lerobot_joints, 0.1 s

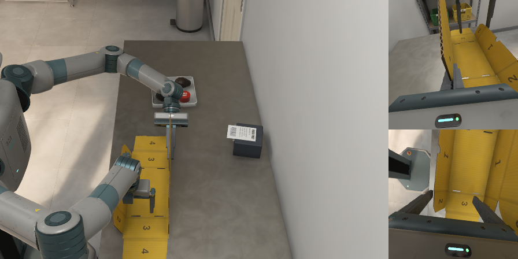R joints 115 38 -119 121 -74 60 -16, 506 -133 72, -3 19 -98, 100 0 -3, 128. L joints 71 48 -74 95 123 -56 -58, 633 105 77, 0 -84 -55, -100 0 0, 3. Torso joints 638. Base. Camera 657 -1040 1316, 4 72 -69, 100 -1 4
{"right_j1.pos": 115.0, "right_j2.pos": 38.2, "right_j3.pos": -118.7, "right_j4.pos": 120.8, "right_j5.pos": -74.4, "right_j6.pos": 59.6, "right_j7.pos": -16.1, "right_grip.pos": 100, "left_j1.pos": 71.1, "left_j2.pos": 47.7, "left_j3.pos": -73.7, "left_j4.pos": 94.8, "left_j5.pos": 122.9, "left_j6.pos": -55.8, "left_j7.pos": -58.4, "left_grip.pos": 2, "t1.pos": 637.8, "forward.pos": 0.0, "left.pos": 0.0, "turn_left.pos": 0.0}

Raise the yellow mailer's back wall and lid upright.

{"right_j1.pos": 112.3, "right_j2.pos": 55.7, "right_j3.pos": -117.0, "right_j4.pos": 119.2, "right_j5.pos": -68.4, "right_j6.pos": 57.5, "right_j7.pos": -35.9, "right_grip.pos": 100, "left_j1.pos": 69.7, "left_j2.pos": 49.9, "left_j3.pos": -73.4, "left_j4.pos": 99.8, "left_j5.pos": 118.6, "left_j6.pos": -50.3, "left_j7.pos": -60.7, "left_grip.pos": 0, "t1.pos": 637.9, "forward.pos": -0.2, "left.pos": 0.0, "turn_left.pos": 0.0}
